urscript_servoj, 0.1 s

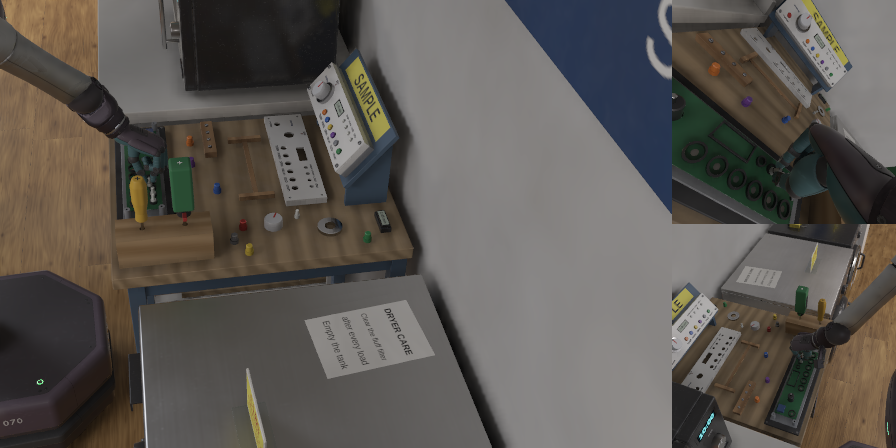R joints 81 78 42 118 13 -34 -90, 414 -226 57, -1 -17 -98, 100 -7 1, 0, tips 15 33 125, 17 51 126, 6 44 71, -10 41 63, -22 40 57. Torso joints 885. Base. Camera 345 -1742 1209, 24 72 -65, 96 -27 5
servoj([1.4126, 1.3600, 0.7276, 2.0539, 0.2297, -0.5999, -1.5718])
rq_move(255)
set_thumb([0.015, 0.033, 0.125])
set_index([0.017, 0.051, 0.126])
set_middle([0.006, 0.044, 0.071])
set_ring([-0.010, 0.041, 0.063])
set_little([-0.022, 0.040, 0.057])
set_torso([0.885])
set_base([0.000, 0.000, 0.0000])

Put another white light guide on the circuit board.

servoj([1.3923, 1.3488, 0.7224, 2.0394, 0.2497, -0.5834, -1.5770])
set_thumb([0.016, 0.039, 0.123])
set_index([0.017, 0.050, 0.124])
set_ring([-0.010, 0.041, 0.064])
set_little([-0.021, 0.040, 0.057])
